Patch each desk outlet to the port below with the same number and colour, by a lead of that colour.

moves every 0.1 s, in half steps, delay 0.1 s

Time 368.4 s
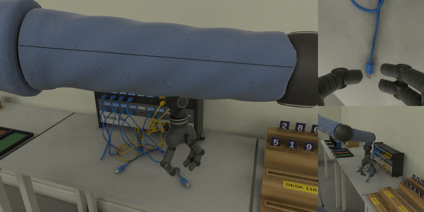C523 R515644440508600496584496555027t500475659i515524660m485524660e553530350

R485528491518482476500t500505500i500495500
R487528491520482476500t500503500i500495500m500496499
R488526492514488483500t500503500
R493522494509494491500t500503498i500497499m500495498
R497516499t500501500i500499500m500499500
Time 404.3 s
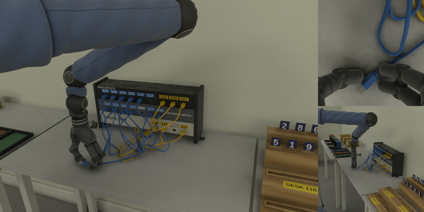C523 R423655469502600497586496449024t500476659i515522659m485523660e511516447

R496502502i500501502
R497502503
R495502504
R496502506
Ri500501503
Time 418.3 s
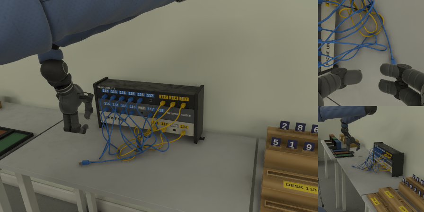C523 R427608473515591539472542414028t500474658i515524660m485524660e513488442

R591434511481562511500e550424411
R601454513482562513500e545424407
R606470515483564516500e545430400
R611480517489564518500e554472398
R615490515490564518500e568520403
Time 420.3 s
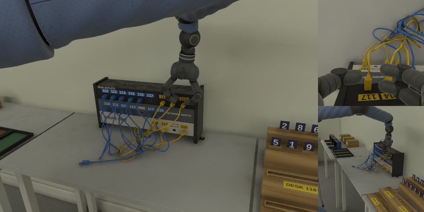C523 R518603497487599506408486536028t500474658i515524660m485524660e545488388

hold
hold
R496496500
R494496501
hold
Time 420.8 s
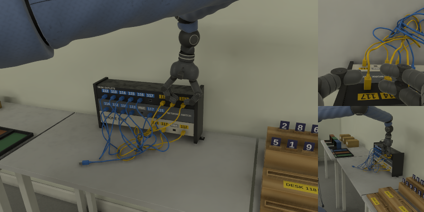C523 R517603497488599506408486536028t500474658i515524660m485524660e545488388

hold
hold
R503506505t500501500
R506514513502502499500t500505499i500496499m500497499
R508520516t500503500i500498500m500498500
R507520515501500497500t500506498i500495498m500495498
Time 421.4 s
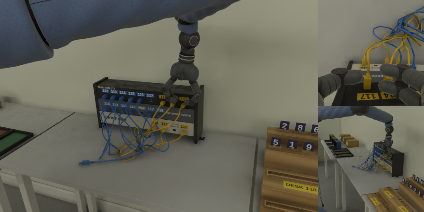C523 R518605499488599507408486536026t500475658i515524660m485524660e544489389

R503522512t500499500i500500501m500500501
R502518508t500504499i500496499m500496499
R500510504t500498501i500501501m500501501
hold
Rt500497501
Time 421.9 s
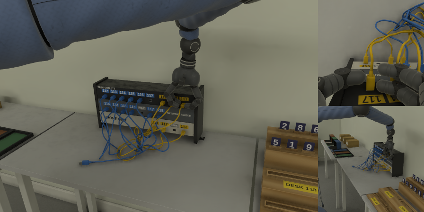C523 R520611502489599507408487536018t500480657i515520659m485520659e544491393

Rt500503501i500496501m500497501
Rt500505501m500496501
Ri500495500m500495500
Rt500504500i500494500m500495500
Rt500499500i500494500m500498500
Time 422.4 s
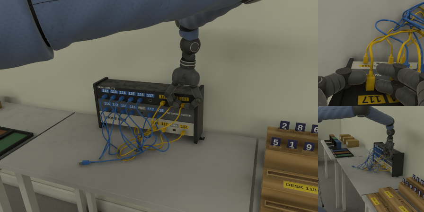C523 R519611502489599507408487536014t500481659i515518661m485518660e544491393

Ri500495500m500500499
Ri500494499m500500499
Rt500500499i500498499m500499499
Rt500508496i500494497m500492497
Rt500516491i500489493m500486494
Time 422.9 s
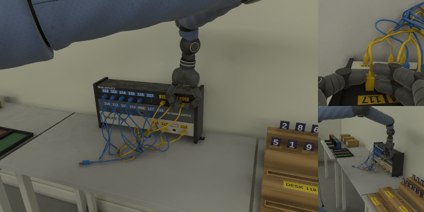C523 R519611502489599507408487536011t500481659i515510660m485517660e544491393

Rt500521487i500484490m500482490
Rt500520487i500484490m500482490
Rt500520487m500481490
hold
hold
Rt500521486i500484490m500481490
hold
R498496496
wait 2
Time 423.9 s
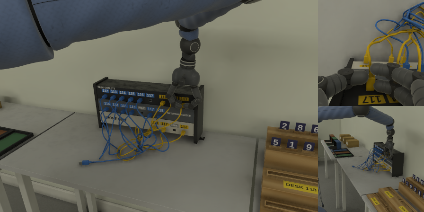C523 R520611502489599507407487536005t500484658i515508659m485515660e544491393

R497496493
R495496489
R492496484
R491496480
R488496479
R488496479
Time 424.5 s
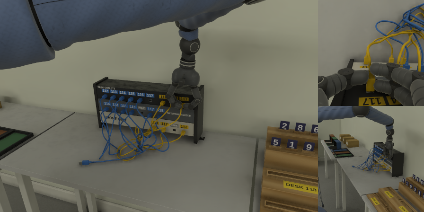C523 R519610501489599507408487536005t500484658i515507660m485516660e544491391

R488496479t500521486m500479489
R488498479
R491496480e505502487
R491498480e505502487
R489498481e505504487
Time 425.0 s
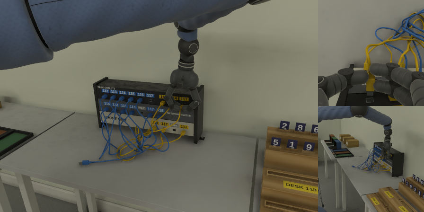C523 R518610496489599507408487536004t500485658i515507659m485515660e545491387

R489498481e505504487
R492496486
hold
hold
hold
hold
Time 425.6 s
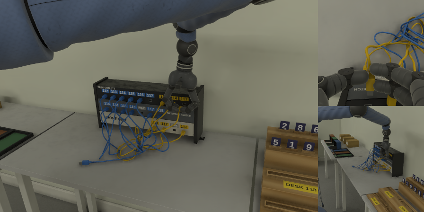C523 R516611493489599507408487536004t500485658i515507659m485515660e546491385

R508498479500510500500
R520502458501522497500
R530510440501538497500
R534518434500552496500
R535532433498566496500e516530438
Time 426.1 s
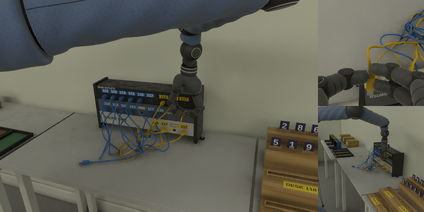C523 R521613483492599509417488554004t500485658i515507659m485515660e549494375

R538544439497574495500e512526448
R534556445496580495500e508530465
R528562452496582495500e506532480
R519570460496580495500e502530504
R511578471496578495500e498530525
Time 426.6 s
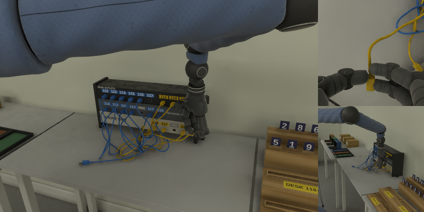C523 R530627469502600509472492596004t500485658i515507659m485515660e552501363

R503582483496574495500
R501584488495566498500
R499576494497550497500
R498564496499536498500
R497546499500518500500
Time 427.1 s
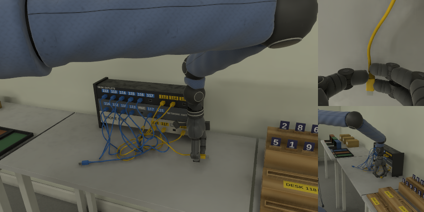C523 R532649466508600501529497596004t500485658i515507659m485515660e551510372

R498532496500506500500
R497514499
R497502499m500480489
R497498499t500514491i500492494m500487493
Rt500501498i500506499m500499498
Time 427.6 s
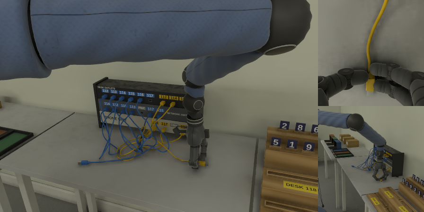C523 R532655466508600500534497594004t500484658i515507659m485515660e550514375

Rt500491502i500516501m500508500
Rt500489500i500517501m500509500
Rt500489500i500515501m500509500
Rt500492500i500506500m500505500
Rt500495501i500501500m500501500
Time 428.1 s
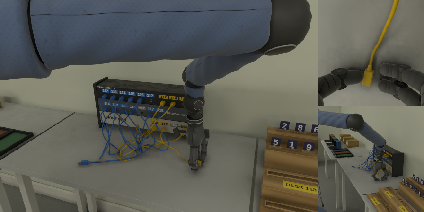C523 R532655466508600501534497594028t500474658i515525660m485524660e550514375

R497492499
R497470499t500499501
R497446499t500502500
R497426499t500504499
R498422501
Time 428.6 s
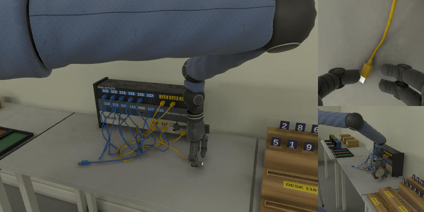C523 R532648465508600501534497594031t500471659i515525660m485525660e551512373

R497448499
Rt500501500
hold
R498498501
hold
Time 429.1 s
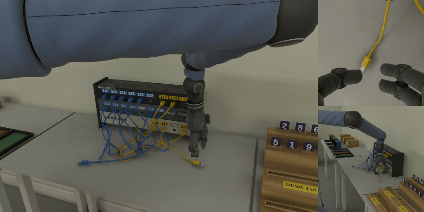C523 R532640465508600501534497594028t500474658i515525660m485524660e551509370

hold
R476492500500488500500
R450490501500474500500e497496512
R427488503500456500500e497492517
R414488504500442500500e495494522
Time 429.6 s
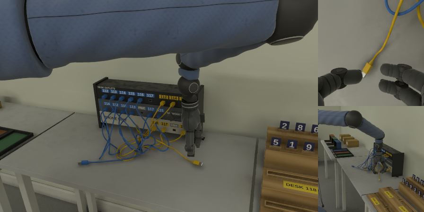C523 R525639466508600502521497598028t500474659i515525660m485524660e551508371

R405486504500428500500e495490527
R404490502500420500500e495492527
R409486504500416500500
R413490502498416501500
R418488503499416503500e491494528
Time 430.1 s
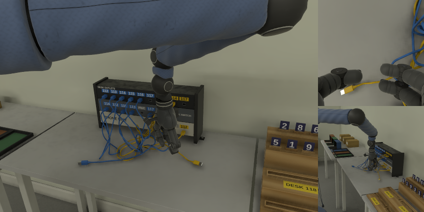C523 R504637467506600506460497592028t500474659i515525660m485524660e550505378

R421488501501414502500e493490523
R422486503501412502500e491490528
R422486503500412500500e488494536
R425490504500414500500e487492539
R424492502498412501500e486490542
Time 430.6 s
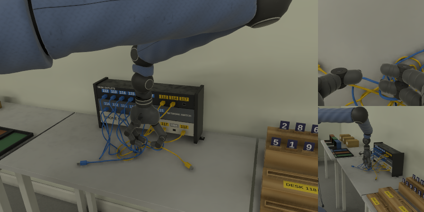C523 R483634468500600508407497536028t500474659i515525660m485524660e547502388

R425490504499414503500e484490542
R422490503501414502500e479490549
R423488505500414500500
R421488505500414500500
R418492504501412502500
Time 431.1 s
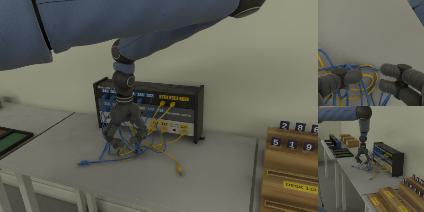C523 R461632469495600504413497451028t500474659i515525660m485524660e541499402

R416492503501414502500e466488564
R413494502500416500500e453484579
R408496505500416500500e446486584
R403500505500420500500e441494587
R407508503500426500500e441502582
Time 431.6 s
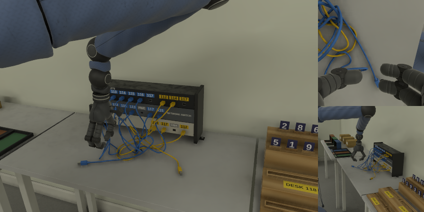C523 R439632471493600499473497404028t500474659i515525660m485524660e529495423

R422524503501440502500e445514572
R445540501499456503500e462528551
R473548499500476500500
R490548498500492500500
R497530499
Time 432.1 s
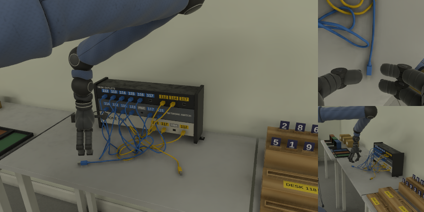C523 R424640471494600495514496401028t500474659i515525660m485524660e516499440

hold
hold
hold
R492516497502496499500
R488536497502492499500
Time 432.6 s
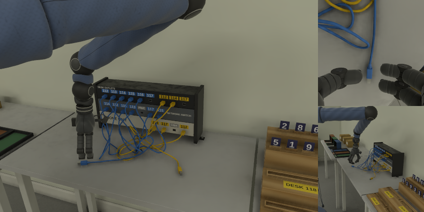C523 R424644471494600496514497401028t500474659i515525660m485524660e516502441

R488548497500492500500
R490546498501492502500e492530510
R495538498e495526509
R497524499502498499500e502522499
R499512498e504516498
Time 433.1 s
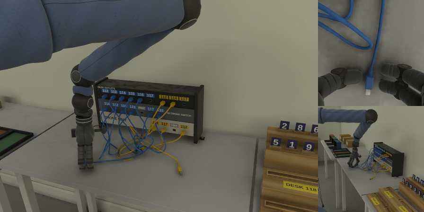C523 R422656471493600496520497402028t500474658i515525660m485524660e513509445

hold
Ri500501501m500499500
Rt500502499i500498500m500497499
Rt500506498i500496499m500494498
Rt500513495i500490497m500489495
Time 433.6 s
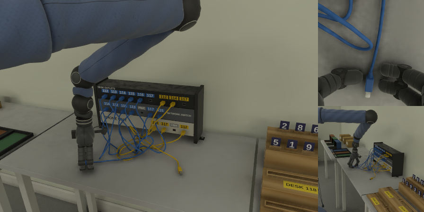C523 R422656471494600496520497402025t500475657i515524658m485523660e513511445

Rt500518491i500485494m500485492
Rt500516492i500486495m500486494
Rt500513494i500489496m500487495
Rt500514494i500491497m500486495
hold
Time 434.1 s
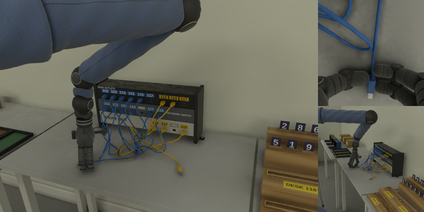C523 R422656471494600496520497402005t500486655i515512655m485516657e513511445

Rt500511495i500493498m500487496
R497496499t500512494i500491497m500485495
R497488499t500514492i500489496m500483493
R497478499t500517490i500487494m500481491
R500464500t500515491i500490495m500483492
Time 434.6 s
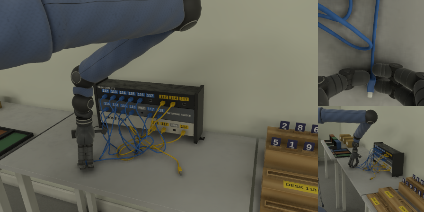C523 R422655471494600496520497402004t500486656i515510657m485515659e513510445

R505454502t500513493i500492496m500485493
R513452505m500485493
R516458506
R511474504
hold
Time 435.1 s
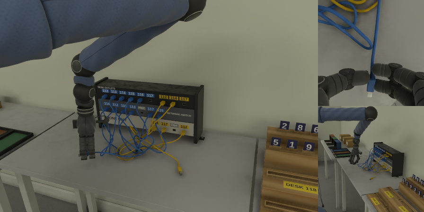C523 R425645472494600496520498402004t500486657i515510658m485515660e516503441

hold
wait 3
R499498498
R499500498
hold
R499498498
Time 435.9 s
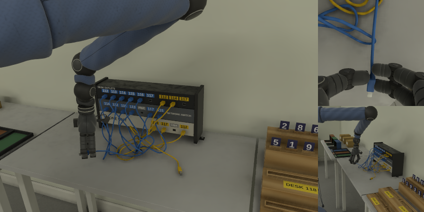C523 R425645472494600496520497402004t500486657i515510658m485515660e516503441

hold
R499494498e503492497
R505474497500508500500
R516450497500516500500
R527424496499526498500
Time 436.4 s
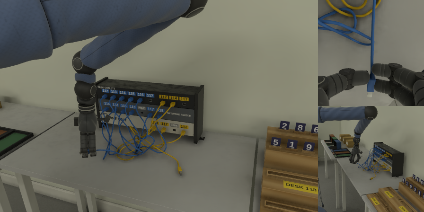C523 R427642472493600496517497401004t500486657i515510658m485515660e517501440

R534410493497536499500e535446447
R540402495497546499500t500514491i500491495m500484492e541442435
R548406494497552499500t500516490i500489494m500482491e542450428
R569438492497556497500t500518489i500488493m500481490e551474419
R591474491495560498500t500519488i500487493m500480490e555498413
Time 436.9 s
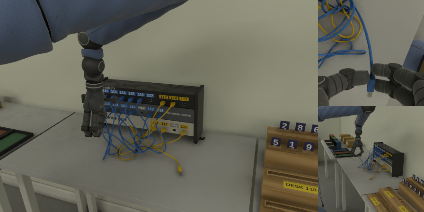C523 R438619470493600498478496402003t500487657i515510658m485515660e526487425

R602496488496562500500m500480489e556516406
R602498488496564500500t500519487m500479489e556518402
R600498487496564500500i500487492e546520408
R597498491497564499500e538516414
R598498493497564499500
